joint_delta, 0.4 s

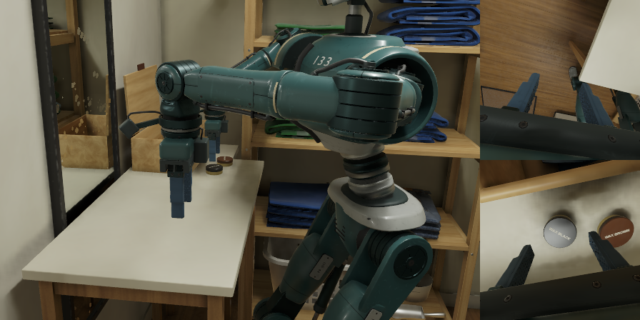R joints 59 107 -88 115 86 -61 28, 246 -510 67, -1 0 -100, -33 -94 1, 82. L joints 103 57 -99 107 -82 89 -148, 441 258 217, 0 -1 -100, -30 -95 1, 60. Torso joints 409. Base. Camera 527 1045 542, -22 -93 -30, -97 22 2

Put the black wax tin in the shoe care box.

R468452456460470571517493 B500500500
